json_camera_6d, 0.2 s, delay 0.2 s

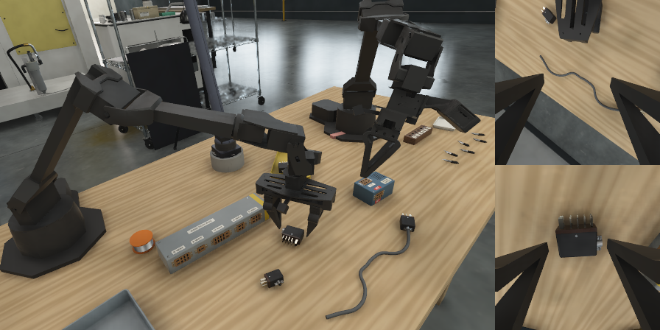R 97 127 619, 8 85 52, -89 -18 43, 59. L 209 5 513, -27 92 29, 40 -17 90, 66. Camera 464, -7 -85 -52
{"right": {"position": [0.097, 0.127, 0.619], "rotation": [-0.458, 0.494, -0.739, -0.885, -0.177, 0.430], "gripper": 0.059}, "left": {"position": [0.209, 0.005, 0.513], "rotation": [-0.876, -0.358, 0.323, 0.401, -0.168, 0.901], "gripper": 0.066}}

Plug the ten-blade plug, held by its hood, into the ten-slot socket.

{"right": {"position": [0.097, 0.128, 0.619], "rotation": [-0.458, 0.497, -0.738, -0.885, -0.180, 0.429], "gripper": 0.043}, "left": {"position": [0.209, 0.005, 0.513], "rotation": [-0.876, -0.358, 0.323, 0.401, -0.168, 0.900], "gripper": 0.066}}
